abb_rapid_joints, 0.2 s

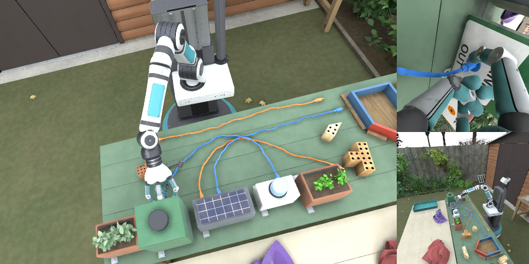R joints 24 17 101 53 26 -33, 724 -197 57, 76 5 -65, 56 -56 62, 41, tips 0 30 95, 27 -9 147, 16 22 108, -17 23 147, 16 4 113. Torso joints 428. Base. Camera 986 -9 1028, -48 -1 -88, 16 98 -10
MoveAbsJ [23.9,16.6,100.7,53.4,26.0,-32.7], vmax, fine, tool0;
g_MoveTo 40.6;
Set_thumb [0.0,29.9,95.3];
Set_index [27.0,-8.8,146.7];
Set_middle [16.0,21.8,108.5];
Set_ring [-16.5,22.6,146.8];
Set_little [15.9,4.3,113.3];
Set_torso [427.6];
Set_base [0.0,0.0,0.0];

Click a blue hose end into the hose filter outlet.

MoveAbsJ [24.2,13.4,101.7,50.5,28.1,-30.1], vmax, fine, tool0;
g_MoveTo 39.1;
Set_thumb [0.0,27.6,100.5];
Set_index [27.2,-9.2,147.1];
Set_middle [16.4,22.4,108.7];
Set_ring [-16.3,22.6,146.7];
Set_little [18.6,6.0,107.0];
